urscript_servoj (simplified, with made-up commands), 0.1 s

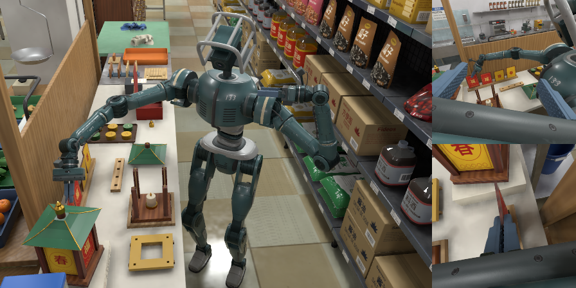R joints 82 38 -88 42 -67 49 -40, 719 -331 156, 56 35 -75, 54 -84 1, 3. L joints 34 60 38 128 -39 76 -21, 236 233 548, 24 -97 -7, -93 -20 -32, 110. Torso joints 457. Base. Camera 1482 619 1154, -76 -35 -55, -43 90 4
right: servoj([1.4363, 0.6623, -1.5439, 0.7251, -1.1612, 0.8486, -0.7017])
right: rq_move(248)
left: servoj([0.5919, 1.0559, 0.6586, 2.2265, -0.6738, 1.3241, -0.3714])
left: rq_move(0)
set_torso([0.457])
set_base([0.000, 0.000, 0.0000])

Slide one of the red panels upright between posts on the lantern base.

right: servoj([1.5065, 0.7548, -1.5901, 0.9365, -1.2253, 0.8398, -0.5393])
right: rq_move(254)
left: servoj([0.5919, 1.0557, 0.6603, 2.2271, -0.6734, 1.3246, -0.3704])
